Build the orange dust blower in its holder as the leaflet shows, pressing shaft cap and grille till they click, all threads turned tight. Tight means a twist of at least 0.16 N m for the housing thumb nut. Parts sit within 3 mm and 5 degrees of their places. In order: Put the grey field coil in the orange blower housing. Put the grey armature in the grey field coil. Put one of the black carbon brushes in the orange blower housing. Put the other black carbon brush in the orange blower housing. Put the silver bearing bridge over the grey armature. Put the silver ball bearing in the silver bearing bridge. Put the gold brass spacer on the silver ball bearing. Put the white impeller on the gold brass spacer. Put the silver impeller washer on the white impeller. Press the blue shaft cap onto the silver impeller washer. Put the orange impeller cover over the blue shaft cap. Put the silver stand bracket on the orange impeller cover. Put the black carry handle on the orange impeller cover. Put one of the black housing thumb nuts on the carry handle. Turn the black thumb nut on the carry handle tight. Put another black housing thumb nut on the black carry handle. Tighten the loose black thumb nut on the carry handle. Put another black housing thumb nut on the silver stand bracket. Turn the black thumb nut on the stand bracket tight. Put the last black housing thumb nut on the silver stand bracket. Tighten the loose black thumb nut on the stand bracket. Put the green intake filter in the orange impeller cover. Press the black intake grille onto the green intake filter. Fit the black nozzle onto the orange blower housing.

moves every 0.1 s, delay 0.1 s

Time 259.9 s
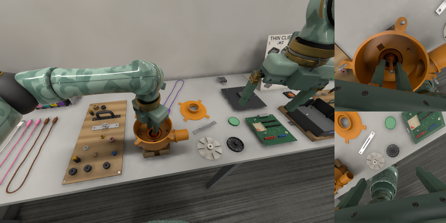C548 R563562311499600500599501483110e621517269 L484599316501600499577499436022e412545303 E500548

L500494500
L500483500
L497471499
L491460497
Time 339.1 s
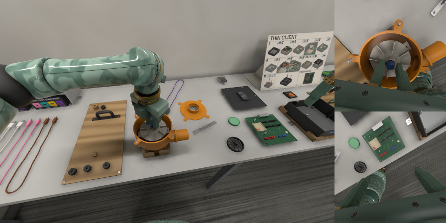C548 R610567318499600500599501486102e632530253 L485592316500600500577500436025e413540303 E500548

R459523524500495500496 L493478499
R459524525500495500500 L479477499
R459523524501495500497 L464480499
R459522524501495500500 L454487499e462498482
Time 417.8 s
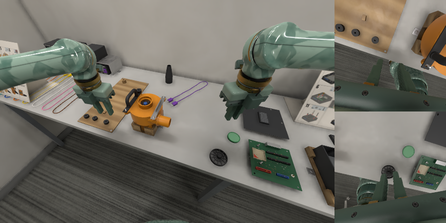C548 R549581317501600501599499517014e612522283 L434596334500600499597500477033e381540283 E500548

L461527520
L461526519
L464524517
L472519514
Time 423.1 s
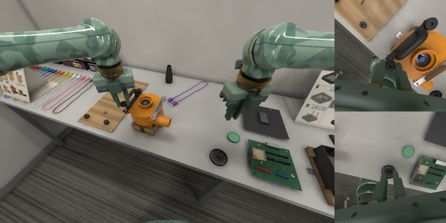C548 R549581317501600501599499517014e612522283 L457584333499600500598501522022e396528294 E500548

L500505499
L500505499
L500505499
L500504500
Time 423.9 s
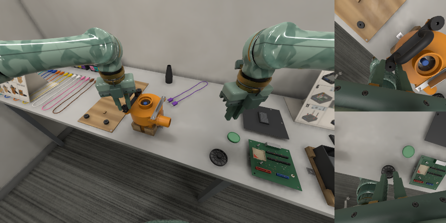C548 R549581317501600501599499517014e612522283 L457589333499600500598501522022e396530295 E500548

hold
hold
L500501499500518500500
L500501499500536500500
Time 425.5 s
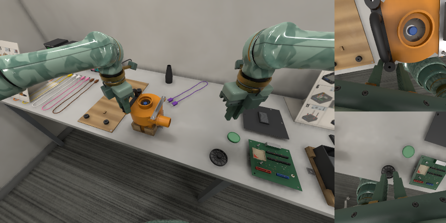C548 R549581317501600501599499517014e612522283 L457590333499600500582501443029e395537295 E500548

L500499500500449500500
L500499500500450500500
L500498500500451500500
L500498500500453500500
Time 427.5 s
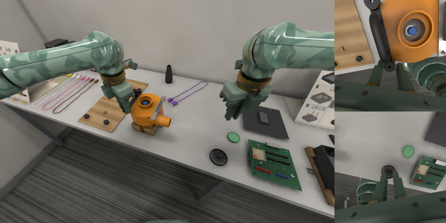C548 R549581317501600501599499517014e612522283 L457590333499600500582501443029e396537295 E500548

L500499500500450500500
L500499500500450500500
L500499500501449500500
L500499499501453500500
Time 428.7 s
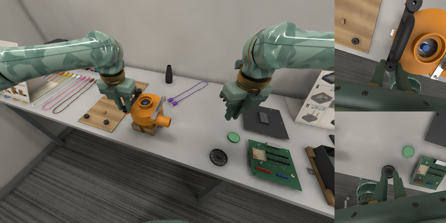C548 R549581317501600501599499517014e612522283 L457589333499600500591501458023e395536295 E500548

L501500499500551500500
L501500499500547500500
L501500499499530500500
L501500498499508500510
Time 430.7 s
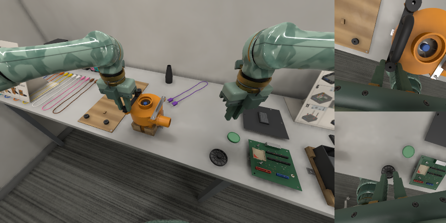C548 R549581317501600501599499517014e612522283 L457590333499600500591501458023e396535295 E500548

L500500498500551500500
L500500498500547499500e500518500
L500500498500530499500
hold
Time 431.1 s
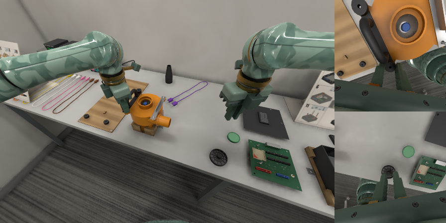C548 R549581317501600501599499517014e612522283 L457590333500600501548501413023e395541295 E500548

hold
L500500498499500500500
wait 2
L500500498499479500510
L500500499499459500506
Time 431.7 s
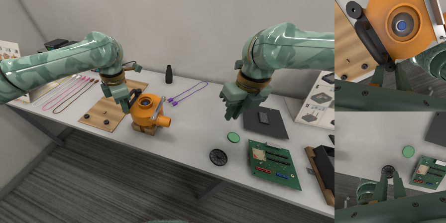C548 R549581317501600501599499517014e612522283 L457590333500600501550501413025e395541295 E500548

L500499500500450500500
L500499500500450500500
L500499499500451500500
L500499499500450500500
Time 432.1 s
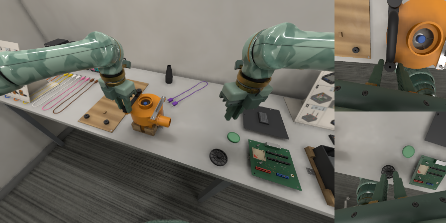C548 R549581317501600501599499517014e612522283 L457590333499600500595501469029e396534295 E500548

L500499500500450500500
L500499500500453500500
L500499500500471500500
L500499499500492500485
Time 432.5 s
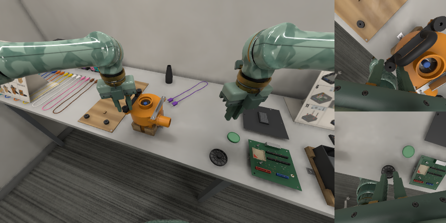C548 R549581317501600501599499517014e612522283 L457590333499600499593501536029e396528295 E500548

L500500499500518500500
L500500499500539500500
L500500499500549500500e498518501
L500500499500551500500
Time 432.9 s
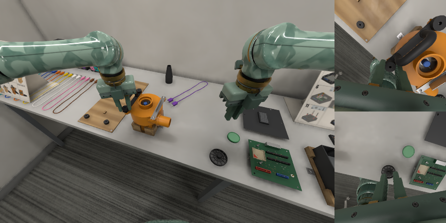C548 R549581317501600501599499517014e612522283 L457590333499600500600501504023e396533295 E500548

L500500499500551500500
L500501499500552500500
L500501499500550499500
L500501499499546499500
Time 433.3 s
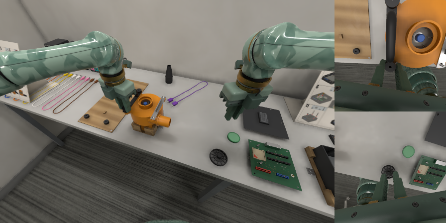C548 R549581317501600501599499517014e612522283 L457590333499600501575501434023e395539295 E500548

L501501498499530500500
L501501498500509500510
L501501499500483500507
L500500500500461500500
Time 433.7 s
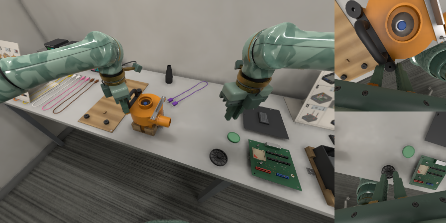C548 R549581317501600501599499517014e612522283 L457590333500600501551501414031e396540295 E500548

L500499500500451500500e500488500
L499499499500450500500
L500499499500450500500
L500498500500450500500
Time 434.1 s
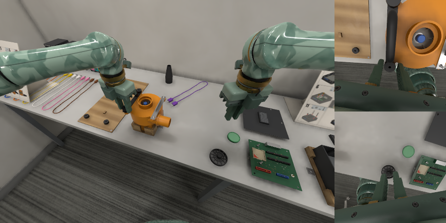C548 R549581317501600501599499517014e612522283 L457590333499600500595501468029e396534295 E500548

L500498500500450500500
L500499500500453500500
L500500500500469500500
L500500499500491500484
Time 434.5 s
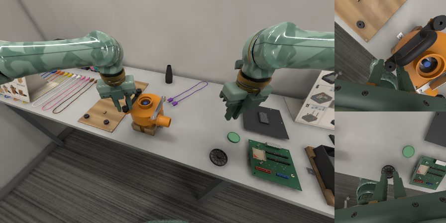C548 R549581317501600501599499517014e612522283 L457590333499600499593501536029e396529295 E500548

L500499499500518500500
L500499499500539500500
L500499499500549500500
L500500499500551500500
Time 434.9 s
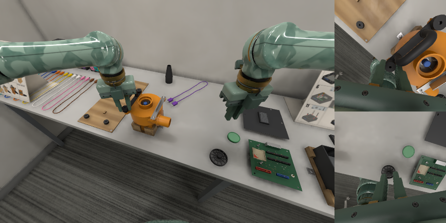C548 R549581317501600501599499517014e612522283 L457590333499600500600501503022e396532295 E500548

L500500499500551499500e499518501
L500500499500549499500
L501500499500550500500
L501500499500547500500
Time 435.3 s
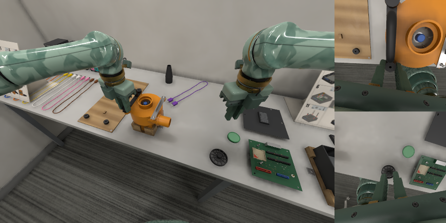C548 R549581317501600501599499517014e612522282 L457590333499600500575501434022e396539295 E500548

L501500499500530500500
L501500498500509500510
L501500499500482500507
L500500500500460500500
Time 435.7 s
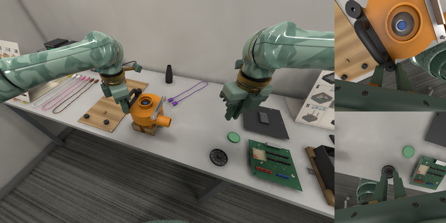C548 R549581317501600501599499517014e612522283 L457590333499600500550501414031e396540295 E500548

L500499500500451500500e499489499
L500499499500450500500
L500499499500450500500
L500499500500450500500
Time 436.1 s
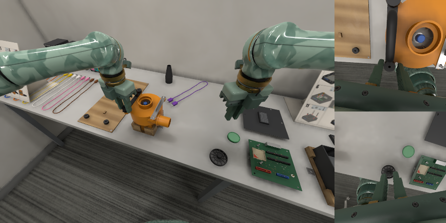C548 R549581317501600501599499517014e612522283 L457590333499600500595501468029e396534295 E500548

L500499500500450500500
L500499500500453500500
L500499500500469500500
L500499499500492500485
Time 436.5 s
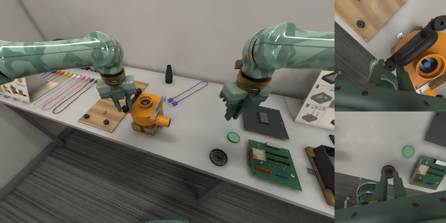C548 R549581317501600501599499517014e612522283 L457590333499600499593501536029e396529295 E500548

L500499499500518500500
L500500499500539500500
L500500499500549500500
L500500499500551500492
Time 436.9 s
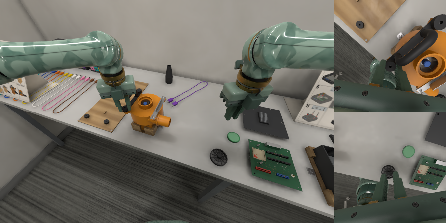C548 R549581317501600501599499517014e612522283 L457590333499600500600501503021e396532295 E500548

L500500499500550499500
L501500499500550499500e500519501
L501500499500551499500
L501500499500547499500
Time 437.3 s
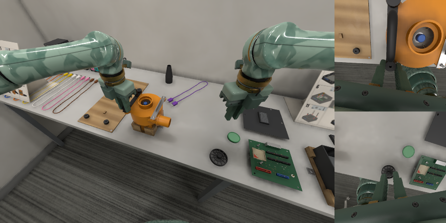C548 R549581317501600501599499517014e612522283 L457590333499600500575501434021e396539295 E500548

L501500499500530499500
L501500498500509499510
L501500498500482499508
L501500499500461500500
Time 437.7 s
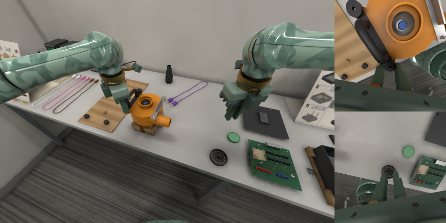C548 R549581317501600501599499517014e612522283 L457590333500600501550501414030e395540295 E500548

L500499500500451500500
L500499500500449500500
L499499500500449500500
L500499500500450500500
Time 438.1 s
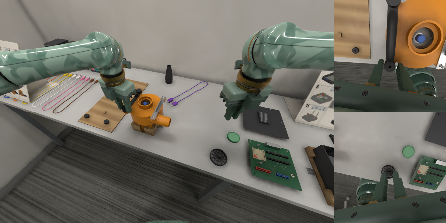C548 R549581317501600501599499517014e612522283 L457590333499600500595501468029e396534295 E500548

L500499500500451500500
L500499499500453500500e502490500
L500499499500469500500
L500500499500491500484
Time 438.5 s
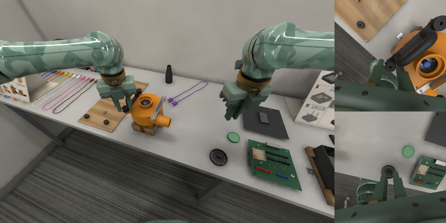C548 R549581317501600501599499517014e612522283 L457590333499600499593501536029e396529295 E500548

L500499500500518499500
L500499499500539499500
L500500499500549500500
L501500499500550500500
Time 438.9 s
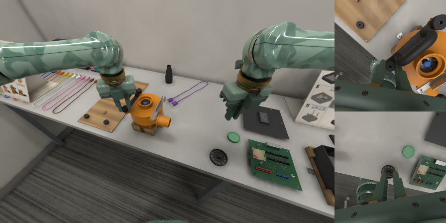C548 R549581317501600501599499517014e612522283 L457590333499600500600501503022e396533295 E500548

L501500499500550499500
L501500499500550499500
L501500499500550499500
L501500499500547499500
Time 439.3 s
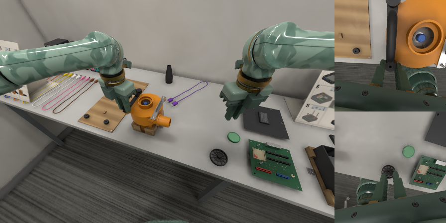C548 R549581317501600501599499517014e612522283 L457590333499600500575501434021e396538295 E500548

L501500499500530499500
L501500499500511500500
hold
hold
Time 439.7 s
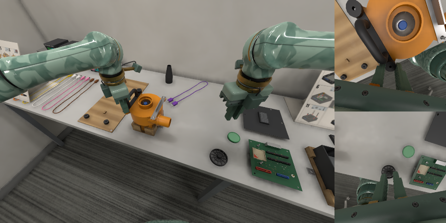C548 R549581317501600501599499517014e612522283 L457590333499600501547501412021e396540295 E500548

L501500499500479500510e500498500
L501500499500459500508
L501499499500450500500
L500499499500450500500
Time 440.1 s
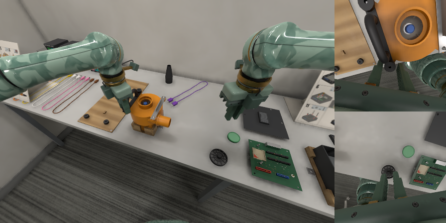C548 R549581317501600501599499517014e612522283 L457590333499600500577501436029e396537295 E500548

L500499500500450500500
L500499500500451500500
L500499500500451500500
L500499500500454500500
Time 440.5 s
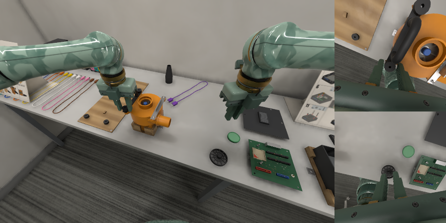C548 R549581317501600501599499517014e612522283 L457590333499600500600501505029e396530295 E500548

L500499500500470500500
L500499499500491500484
L500500499500518500500
L500500499500540500500
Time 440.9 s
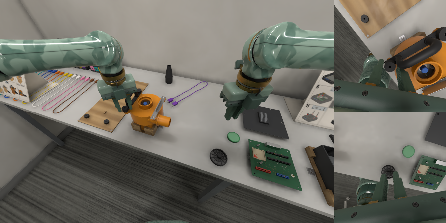C548 R549581317501600501599499517014e612522283 L457590333499600499593501536022e396529295 E500548

L500500499500549499500e498518501
L500500499500550499500
L500500499500551499500
L500500499500551500500
